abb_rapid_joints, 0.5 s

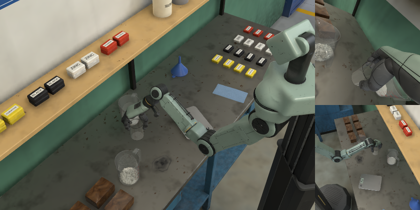R joints 51 29 88 24 -88 -38, 552 -429 144, 1 0 -100, 99 -14 1, 61, tips 20 15 149, 27 95 150, 4 96 150, -16 89 145. Torso joints 721. Camera 572 836 1539, -8 -71 -70, -99 13 -3
MoveAbsJ [51.2,29.3,88.1,24.5,-88.4,-37.5], vmax, fine, tool0;
g_MoveTo 60.9;
Set_thumb [19.8,15.2,148.6];
Set_index [27.3,94.7,149.5];
Set_middle [4.5,95.7,150.1];
Set_ring [-16.0,89.5,145.5];
Set_torso [721.0];

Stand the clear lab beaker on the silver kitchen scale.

MoveAbsJ [61.9,24.2,96.9,24.2,-92.3,-36.2], vmax, fine, tool0;
g_MoveTo 46.0;
Set_thumb [20.6,35.8,145.9];
Set_index [26.7,82.8,147.9];
Set_middle [5.2,88.6,148.7];
Set_ring [-16.0,89.3,145.5];
